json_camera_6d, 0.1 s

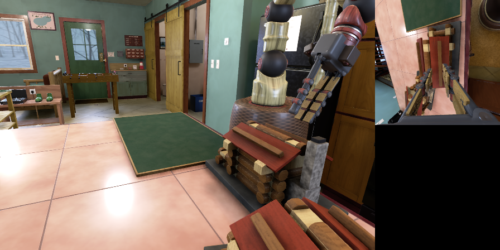R 276 -36 537, -48 87 8, 80 40 45, 30. Camera 331, 1 -95 -30
{"arm": {"position": [0.276, -0.036, 0.537], "rotation": [-0.360, -0.282, 0.889, 0.801, 0.396, 0.450], "gripper": 0.030}}

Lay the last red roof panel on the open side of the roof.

{"arm": {"position": [0.287, -0.074, 0.528], "rotation": [-0.357, -0.284, 0.890, 0.802, 0.395, 0.448], "gripper": 0.060}}
